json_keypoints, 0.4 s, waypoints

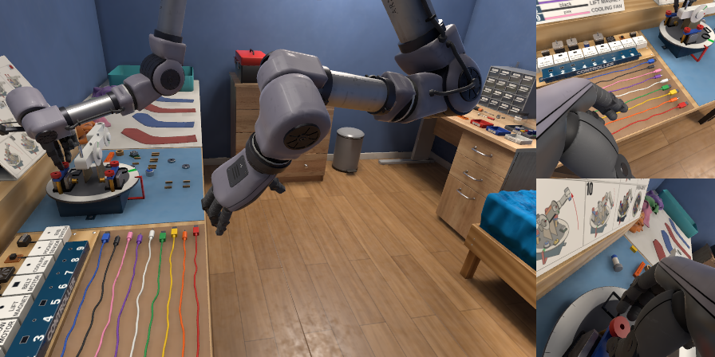R 352 -423 143, -11 1 -99, -39 -92 3, 29, tips 16 25 124, 22 68 125, 5 68 125, -12 41 61, -27 38 56. L 180 211 269, -53 -26 -81, -77 55 32, 96, tips 15 12 123, 26 -105 124, 5 -106 125, -16 -106 122, -40 -102 103. Base. Camera 493 598 568, -60 -65 -46, -75 66 5
{"right": {"points": [366.2, -424.1, 261.9, 362.0, -400.4, 141.9, 342.9, -445.0, 143.6], "thumb": [15.6, 24.6, 124.4], "index": [22.4, 68.3, 125.2], "middle": [5.0, 68.1, 124.8], "ring": [-11.5, 41.2, 61.5], "little": [-27.2, 37.8, 56.3]}, "left": {"points": [243.5, 242.4, 365.5, 135.6, 242.9, 287.3, 224.7, 178.9, 249.8], "thumb": [15.0, 12.0, 123.1], "index": [25.9, -105.4, 124.4], "middle": [5.0, -106.2, 125.3], "ring": [-16.1, -106.3, 121.7], "little": [-39.7, -102.0, 103.2]}, "base": [0.0, 0.0, 0.000]}

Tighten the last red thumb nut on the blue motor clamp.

{"right": {"points": [360.1, -422.5, 263.1, 340.3, -400.2, 144.4, 363.2, -442.1, 142.3], "thumb": [14.6, 24.7, 124.4], "index": [22.3, 68.4, 125.4], "middle": [5.0, 68.9, 125.7], "ring": [-11.6, 40.4, 64.9], "little": [-27.1, 37.8, 59.3]}, "left": {"points": [243.1, 242.5, 365.4, 135.1, 242.5, 287.3, 224.6, 178.9, 249.7]}, "base": [0.3, 0.5, 0.000]}
